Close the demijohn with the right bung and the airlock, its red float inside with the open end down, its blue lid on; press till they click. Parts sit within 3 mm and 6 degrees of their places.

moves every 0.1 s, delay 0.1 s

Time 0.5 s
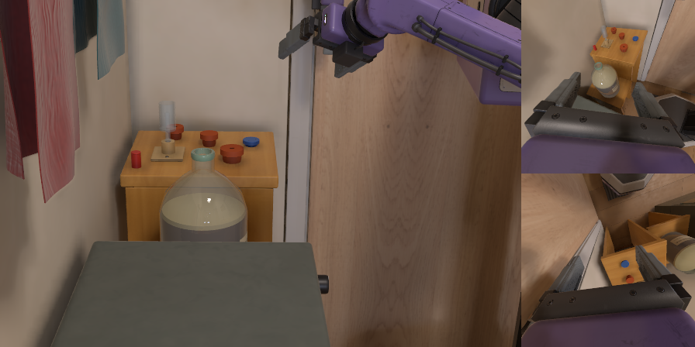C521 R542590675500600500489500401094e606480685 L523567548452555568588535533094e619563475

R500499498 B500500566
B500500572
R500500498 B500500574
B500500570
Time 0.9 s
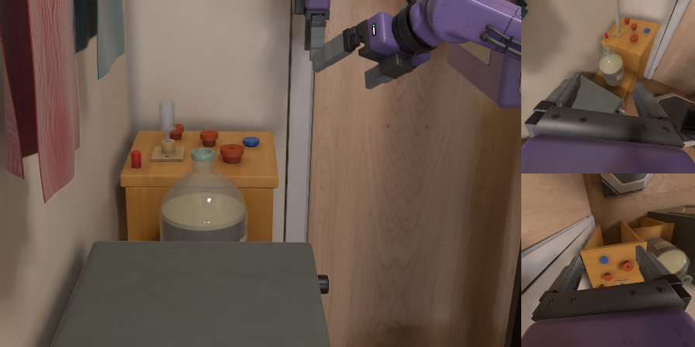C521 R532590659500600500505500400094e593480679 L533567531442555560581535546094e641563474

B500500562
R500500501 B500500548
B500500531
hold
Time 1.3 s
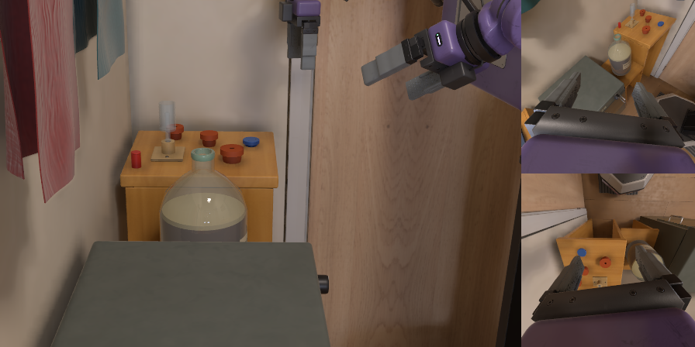C521 R524590639500600500523500403094e580480670 L549567513432555549572535560094e664563478

R500500503 L498500502
hold
hold
R500500500
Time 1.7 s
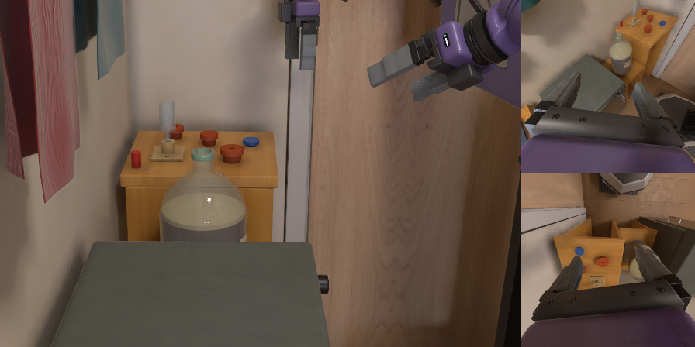C521 R523590639500600500524500403094e579480669 L549567513431555548571535561094e666563478

hold
hold
hold
hold
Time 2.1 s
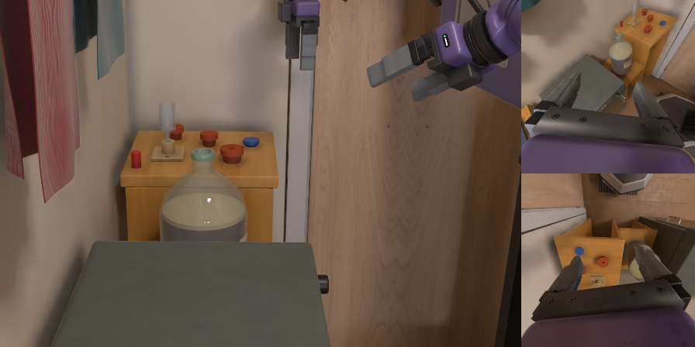C521 R524590639500600500524500403094e579480669 L549567513431555548571535561094e666563478

R500500500
R500501498498502499500
R501502495496506498500
R501504491493511496500e495502499
R500505487490516495500e493502497
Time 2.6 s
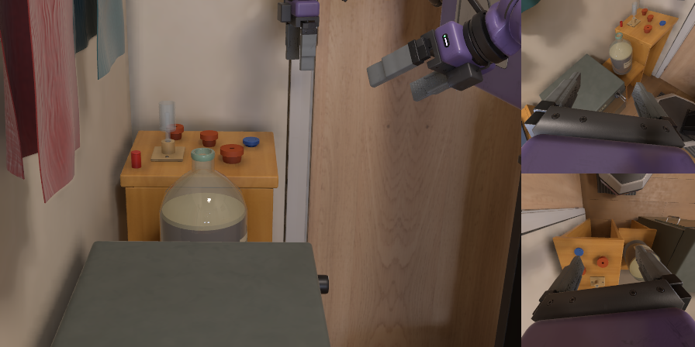C521 R524590638501600499523499403094e579480670 L549567513431555548571535561094e666563478

R498506482488521494500e491503496
R495506478485526493500e488504498
R491506475483531491500e485506498
R485505474481536490500e483507498
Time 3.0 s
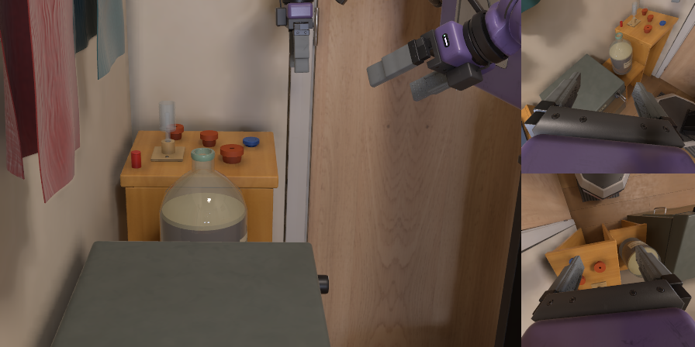C521 R523592633505599485500485401094e576481669 L549567513431555548571535561094e666563478

R478504474479540490500e482508498
R470504477479544490500e481509498
R461503481479548490500e480510499
R453504488479552490500e479512499
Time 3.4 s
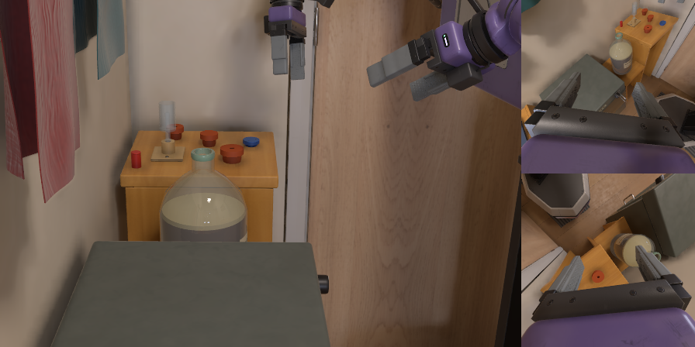C521 R517593624504592461457466416094e570484668 L549567513431555548571535561094e666563478

R446505496479555490500e478513499
R440507507480557490500e478514498
R437509518481558490500e478514498
R436512530482558490500e478515499
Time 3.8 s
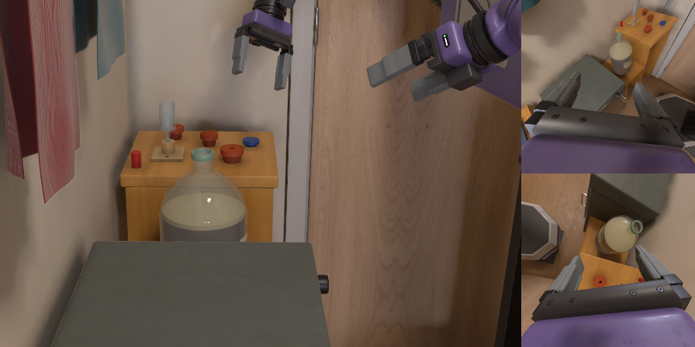C521 R500595622484581443415460466094e563488667 L549567513431555548571535561094e666563478

R438515541484558490500e479516499
R442517550485558491500e480516500
R448519557486557491500e482516499
R457520561487554492500e483516499
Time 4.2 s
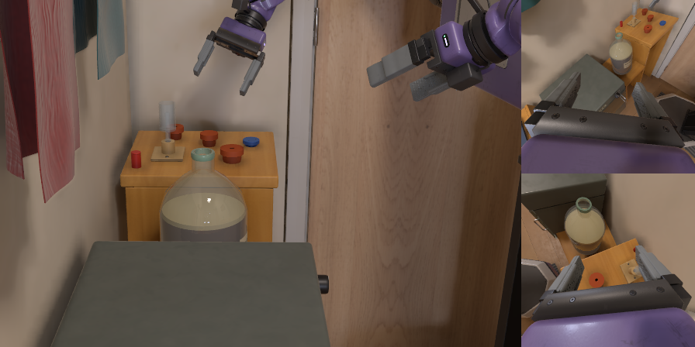C521 R482599632459574447409468525094e556493666 L549567513431555548571535561094e666563478

R465521564488551493500e484515499
R472520563489547494500e486514499
R479519560490544495500e487513498
R485518556492539495500
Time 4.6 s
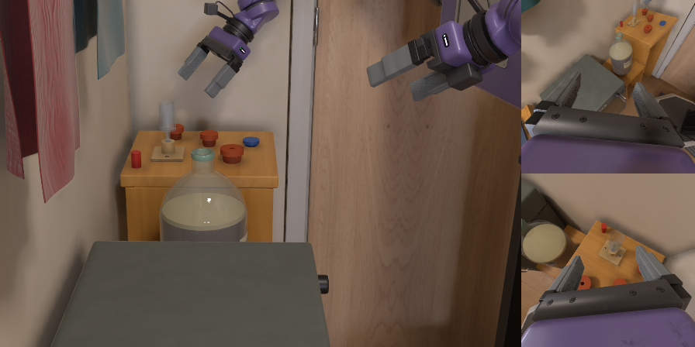C521 R467606654438572470444485582094e550498667 L549567513431555548571535561094e666563478

R491516549493534496500
R494514542494529497500
R497511534495524498500e493508496
R499509526496518498500
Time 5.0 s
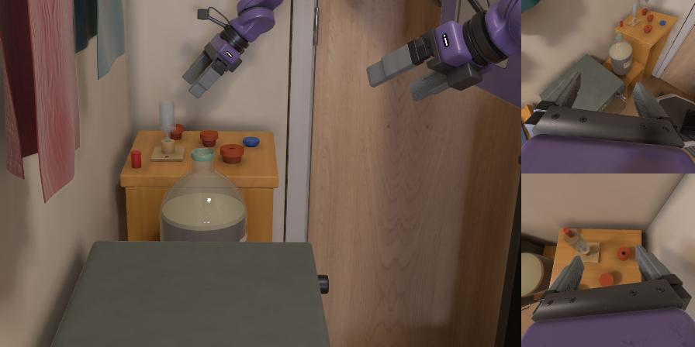C521 R464612671433574490482496598094e546502666 L549567513431555548571535561094e666563478

R499505518498512499500
R500503510
R500501504500503500500
hold
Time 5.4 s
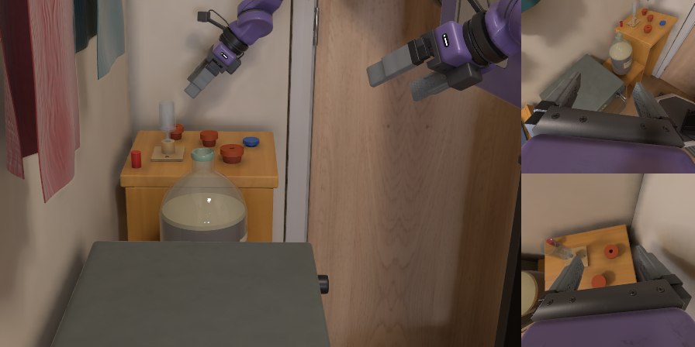C521 R463614679433574499499500600094e545504666 L549567513431555548571535561094e666563478

hold
hold
R499501500500500500492
R492506500
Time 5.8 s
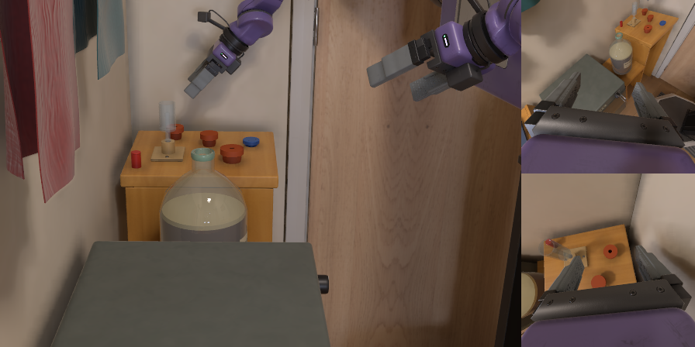C521 R463615679433574500500500600094e545504666 L549567513431555548571535561094e666563478

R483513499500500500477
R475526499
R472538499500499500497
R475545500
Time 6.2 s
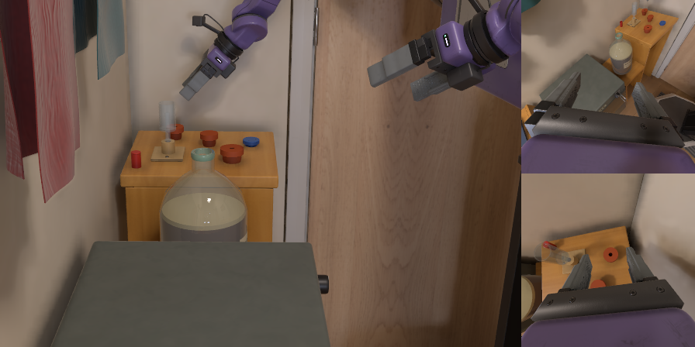C521 R460617679433574500500500600063e542508666 L549567513431555548571535561094e666563478

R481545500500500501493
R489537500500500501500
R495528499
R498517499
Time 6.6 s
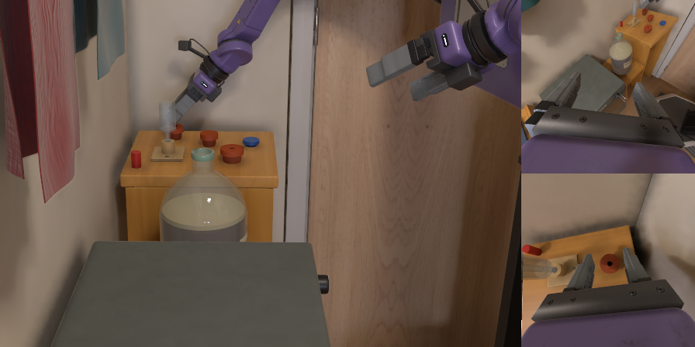C521 R452633679433574500499500600053e535522666 L549567513431555548571535561094e666563478

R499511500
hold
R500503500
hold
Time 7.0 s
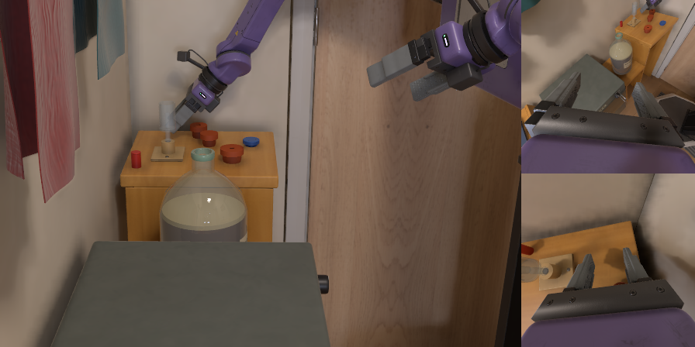C521 R451637679433574499499500600053e533527665 L549567513431555548571535561094e666563478

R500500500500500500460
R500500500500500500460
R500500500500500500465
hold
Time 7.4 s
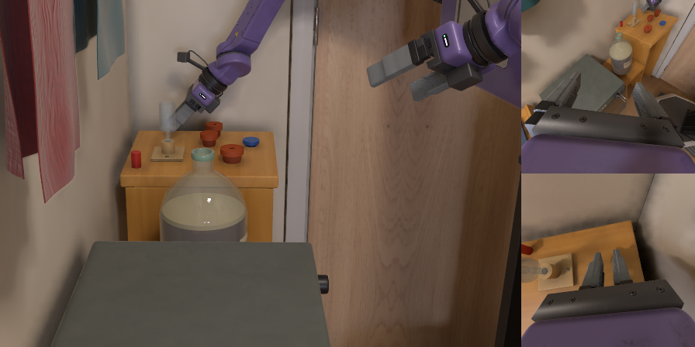C521 R451638679433574499499500600013e533527665 L549567513431555548571535561094e666563478

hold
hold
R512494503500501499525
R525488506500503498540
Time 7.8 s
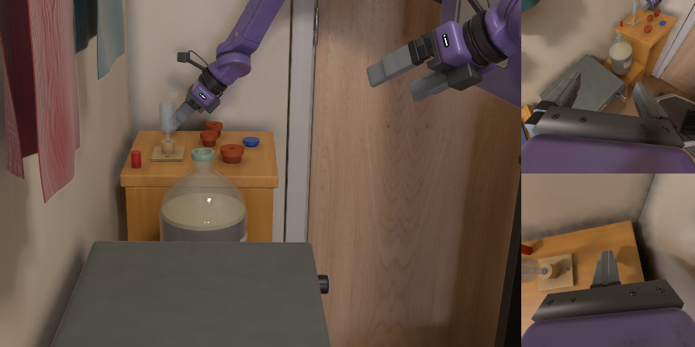C521 R451638679433574499499500600003e533527665 L549567513431555548571535561094e666563478

R542480509500506497540
R552474510500508497521e517460477
R556474511500509497500e519462471
R553478512500508497500e518469473
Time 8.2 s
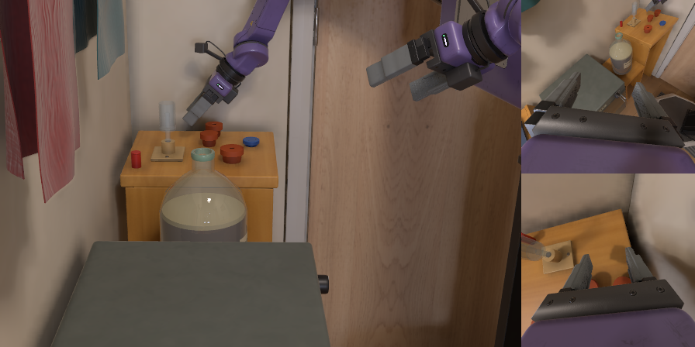C521 R465631681435576503505500600061e536518662 L549567513431555548571535561094e666563478

R541489510e512481482
R527498508e506492491
R514505505
R506507503
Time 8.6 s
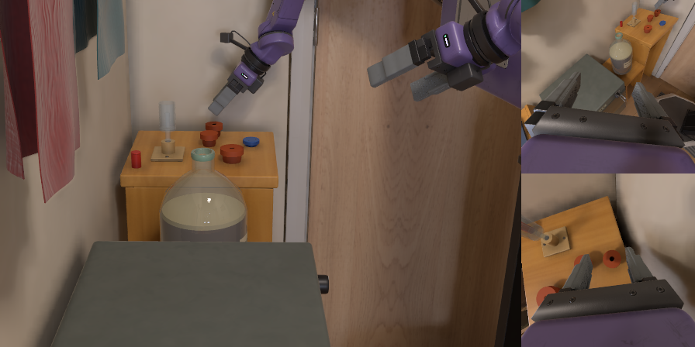C521 R478627684437577507511500599061e541510655 L549567512431555548571535561094e666563478

R502505502
R501504501
hold
hold
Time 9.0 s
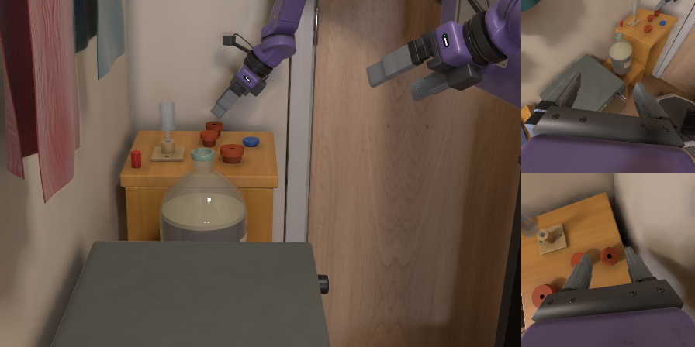C521 R479629684437577507511500599061e540511654 L549567513431555548571535561094e666563478

R500500500
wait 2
R494507500500500500497
R488515501500500500491
R485521501
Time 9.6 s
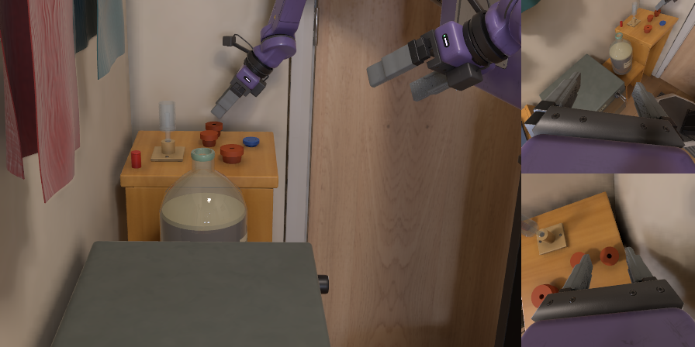C521 R479629684437577507511500599061e540512654 L549567513431555548571535561094e666563478

R488521501
R493517501
R497511500
R499506500
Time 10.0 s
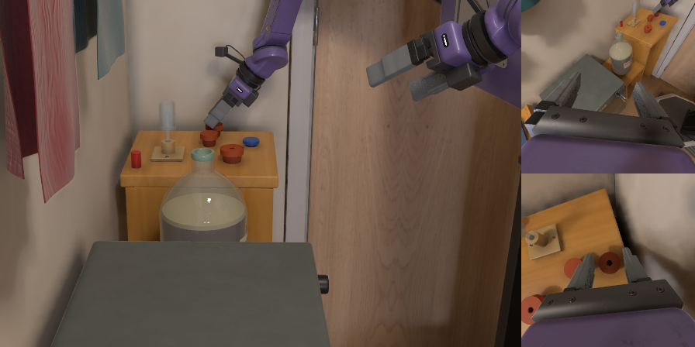C521 R475636685437578507511500599052e536518655 L549567513431555548571535561094e666563478

hold
hold
R500500500500501500460
R500500500500501500460
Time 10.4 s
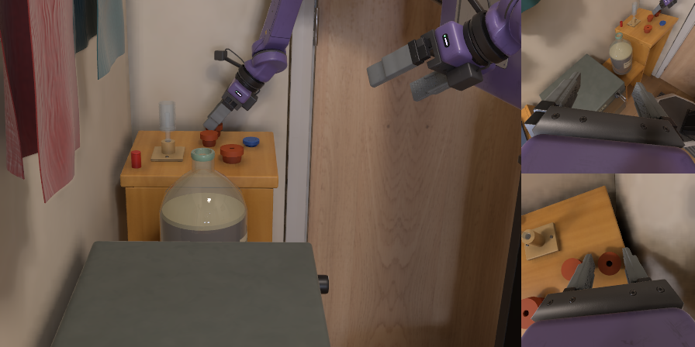C521 R474638685437577507511500599052e535520655 L549567513431555548571535561094e666563478

R500500500500500500460
hold
hold
hold
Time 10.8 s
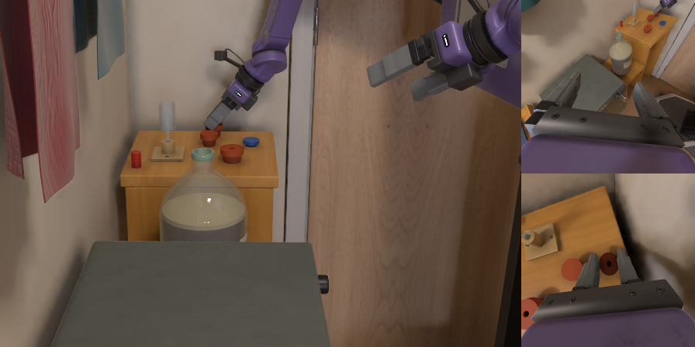C521 R474638685437577507511500599034e535520655 L549567513431555548571535561094e666563478

hold
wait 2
R500487499
R500473496500498500500
R501455489500495500500
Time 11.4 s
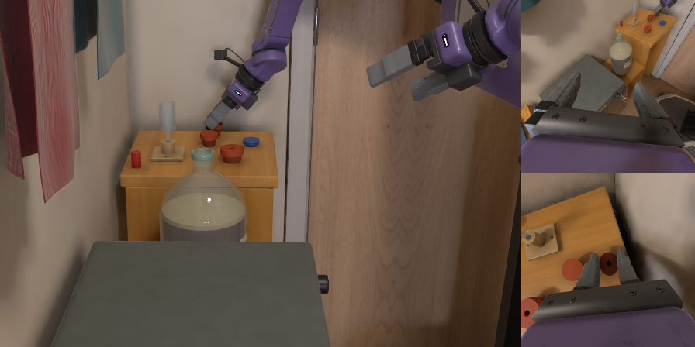C521 R474636685437577507511500599032e536520655 L549567513432555548571535561094e666563478

R502446479500491499500
R503444466500487499500
R503449454500485500500
R503459444500482500500
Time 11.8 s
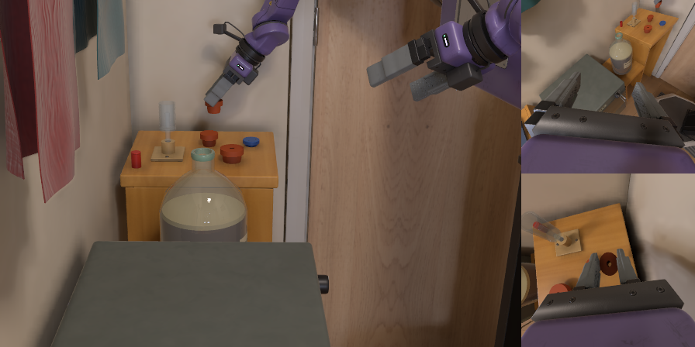C521 R474619677437578501501500600032e544505656 L549567513431555548571535561094e666563478

R503468437499481500500
R503476432499480500500
R504483430499479500500
R505489428500479500500
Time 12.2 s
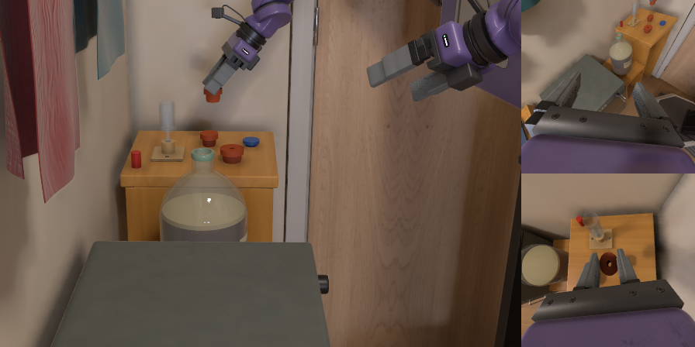C521 R475609657438578487480500598032e552496656 L549567513431555548571535561094e666563478

R505493428500479500500
R506497427500480500500
R506500427500481500500
R506503428499482500500
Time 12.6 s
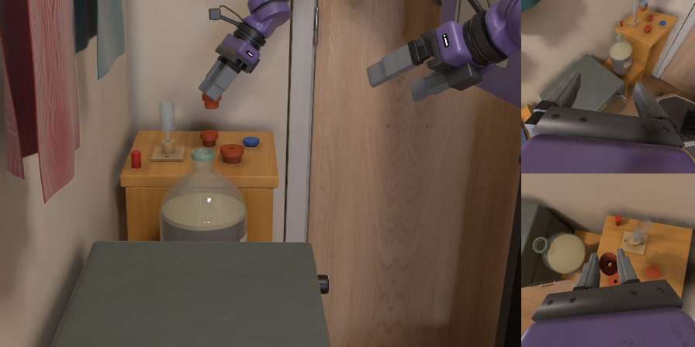C521 R476606633443578474458499591032e554494653 L549567513431555548571535561094e666563478

R505504430499484500500
R505505435499487500500
R505506442500490500500
R504504455
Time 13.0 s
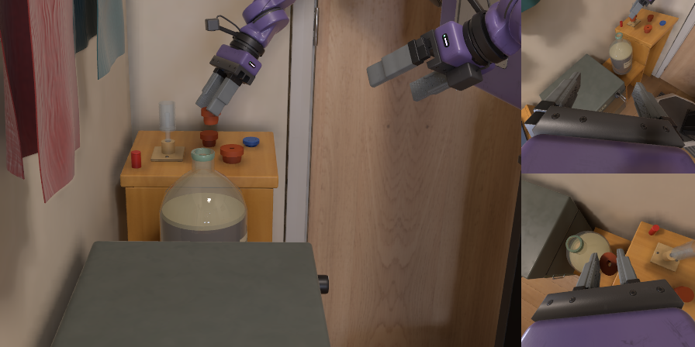C521 R477608610448578464443500582032e552497648 L549567513431555548571535561094e666563478

R503503468500497500500
R502501482
R501501490
R500501495
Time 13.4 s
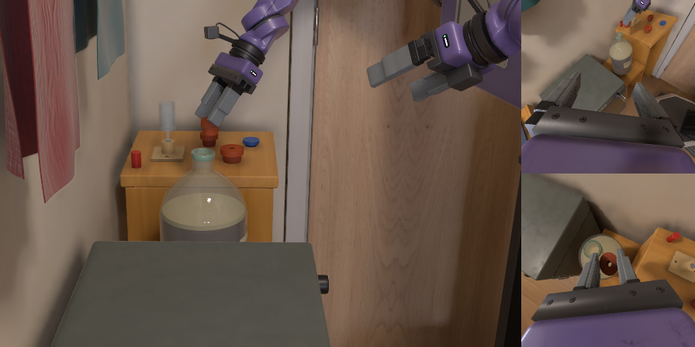C521 R478609599450578462439500579032e552499642 L549567512431555548571535561094e666563478

hold
R500500498
hold
hold
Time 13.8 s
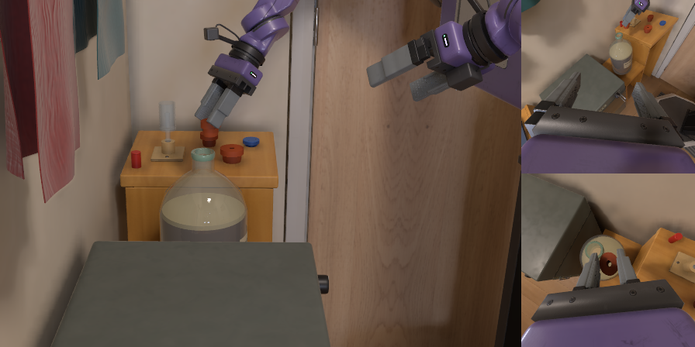C521 R478609598450578462439500580032e552500641 L549567513431555548571535561094e666563478

hold
R498500490
R496501480
R495502471
R494504469
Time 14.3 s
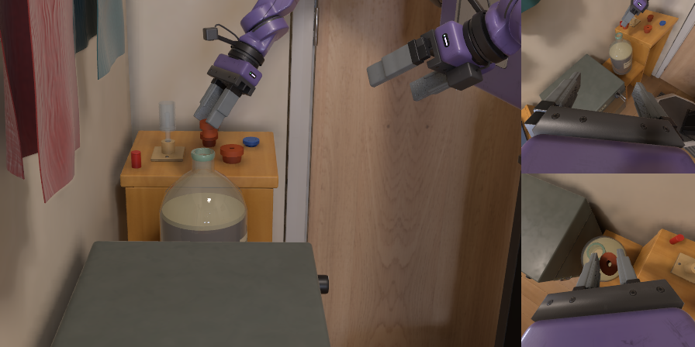C521 R477609596450578462439500580032e551500640 L549567513431555548571535561094e666563478

R495505473
R496505480
R498505489
R499505494
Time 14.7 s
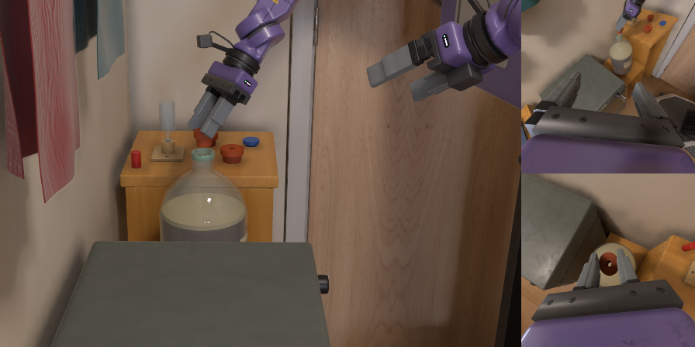C521 R475611587450578462439500580033e550504636 L549567512431555548571535561094e666563478

R500507498
R500509499
R500508500
hold
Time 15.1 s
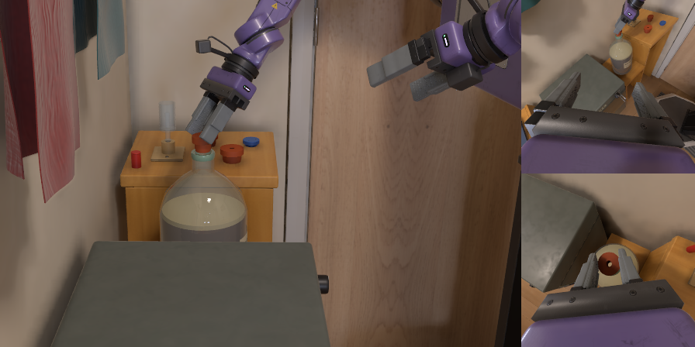C521 R475613585450578462439500580038e549506633 L549567513431555548571535561094e666563478

hold
hold
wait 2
R500505500
R500510500
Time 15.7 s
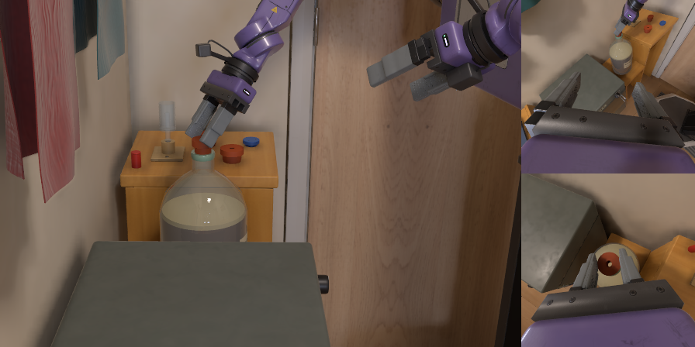C521 R475614585450578462439500580039e549507632 L549567513431555548571535561094e666563478

R500514501500500499500
R500515500
R500514500501500498500
R500515500
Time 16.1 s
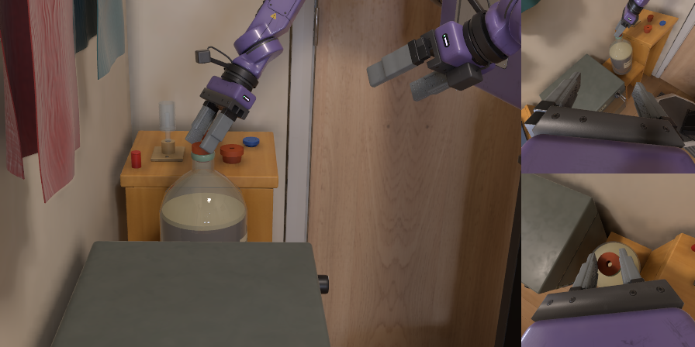C521 R475617585450578462439500580040e549509631 L549567513431555548571535561094e666563478

R500516500
R500517500
hold
R500518500502500497500
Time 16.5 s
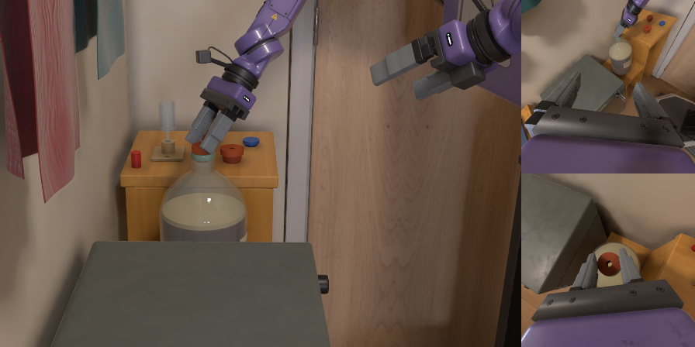C521 R475617585450577462439500580040e548510630 L550567513431555548571536561094e666563478

hold
hold
hold
R500510500501500498500
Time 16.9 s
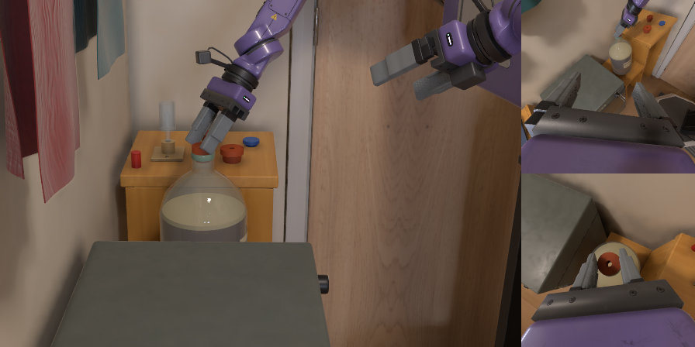C521 R475617585450578462439500580040e548510631 L550567513431555548571536561094e666563478

R500504500500500499500
R500500500
R500498500500500500500
hold
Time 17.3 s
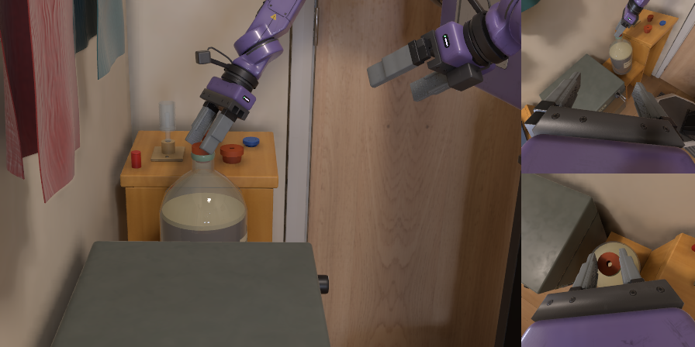C521 R475617585450578462439500580040e549509630 L549567513431555548571535561094e666563478

hold
hold
hold
R500500500
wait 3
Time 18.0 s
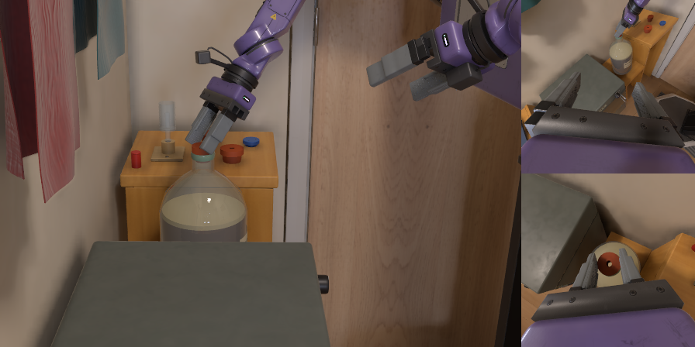C521 R475617585450578462439500580040e549509630 L549567513431555548571535561094e666563478

R500500500500500500518
hold
hold
hold
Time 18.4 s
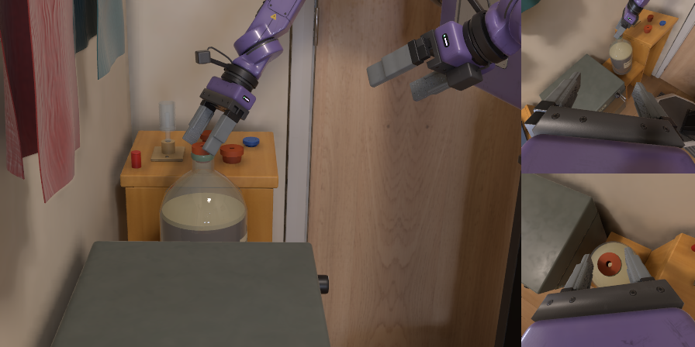C521 R475617585450578462439500580058e549509630 L549567513431555548571535561094e666563478

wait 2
R500488509
R498477519499501500500
R495469538499503501500
R493471553499506502500
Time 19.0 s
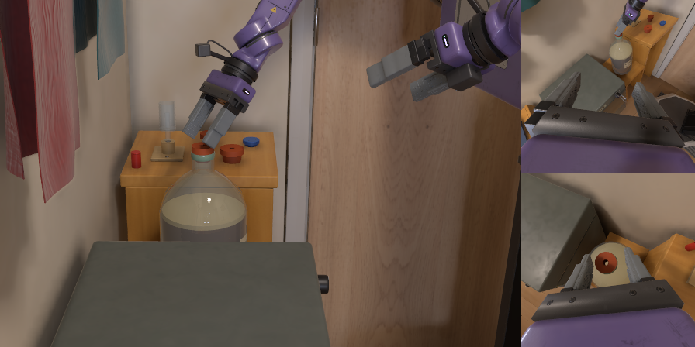C521 R474613589450578462440500580058e549507633 L549567512431555548571535561094e666563478

R491477566499510503500
R490482571498512503500
R489487573498514503500
R488491573498515503500
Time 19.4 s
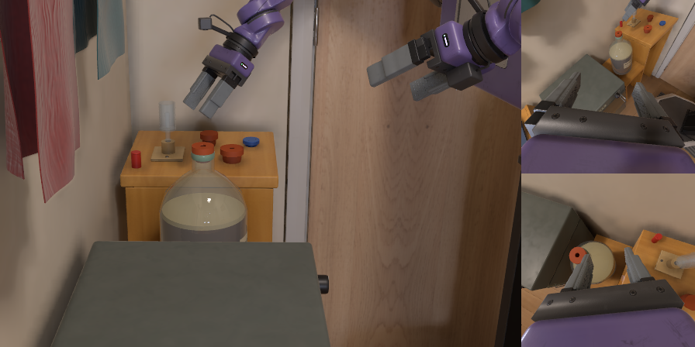C521 R472605610444575466449500586058e553498641 L549567513431555548571535561094e666563478

R487495574498515504500
R486498574498514504500
R486502571499512503500
R486506564499509502500
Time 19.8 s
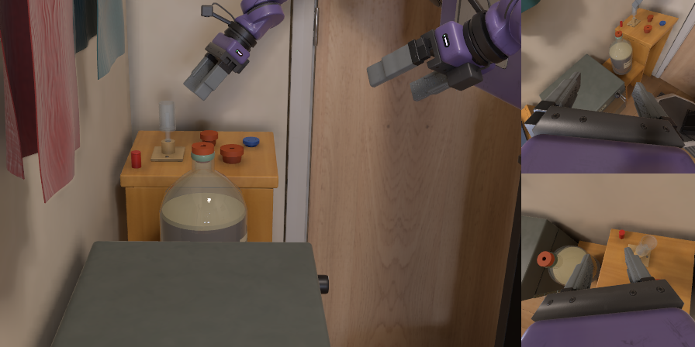C521 R469604631436572473462500592058e554496646 L549567513431555548571535561094e666563478

R488509550499506502500
R490509535
R494508520
R496505510
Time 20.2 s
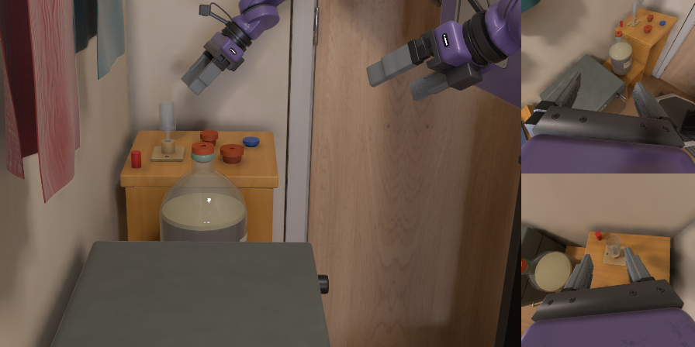C521 R465606650433570478470501595058e550498655 L549567513431555548571535561094e666563478

R498504505
hold
hold
hold
